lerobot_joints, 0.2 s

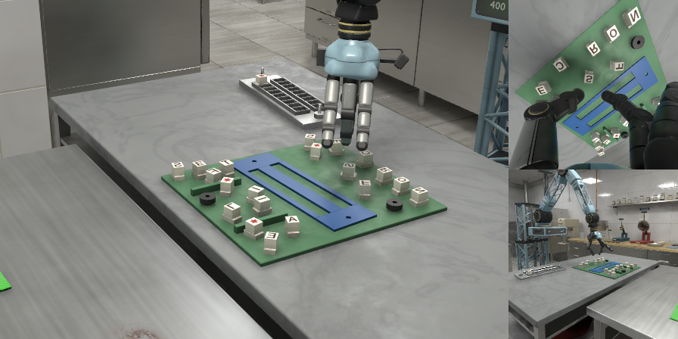R joints 15 39 5 114 4 22 -48, 673 -91 109, 10 7 -99, 83 54 12, 30, tips 0 -28 175, 30 123 159, 0 25 178, -30 122 159. Torso joints 653. Camera 1883 733 702, -68 -60 -42, -66 75 2
{"j1.pos": 14.8, "j2.pos": 39.0, "j3.pos": 5.1, "j4.pos": 114.1, "j5.pos": 4.2, "j6.pos": 22.1, "j7.pos": -47.9, "grip.pos": 20, "thumb_x.pos": 0.0, "thumb_y.pos": -28.0, "thumb_z.pos": 175.4, "index_x.pos": 30.3, "index_y.pos": 122.8, "index_z.pos": 158.8, "middle_x.pos": 0.0, "middle_y.pos": 25.1, "middle_z.pos": 177.7, "ring_x.pos": -30.3, "ring_y.pos": 122.1, "ring_z.pos": 159.4, "t1.pos": 653.0}

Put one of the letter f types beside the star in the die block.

{"j1.pos": 10.4, "j2.pos": 40.7, "j3.pos": 5.6, "j4.pos": 110.9, "j5.pos": 3.3, "j6.pos": 22.9, "j7.pos": -46.4, "grip.pos": 19, "thumb_x.pos": 0.0, "thumb_y.pos": -27.5, "thumb_z.pos": 175.4, "index_x.pos": 30.3, "index_y.pos": 125.3, "index_z.pos": 156.3, "middle_x.pos": 0.0, "middle_y.pos": 25.2, "middle_z.pos": 177.6, "ring_x.pos": -30.3, "ring_y.pos": 125.4, "ring_z.pos": 156.9, "t1.pos": 653.0}
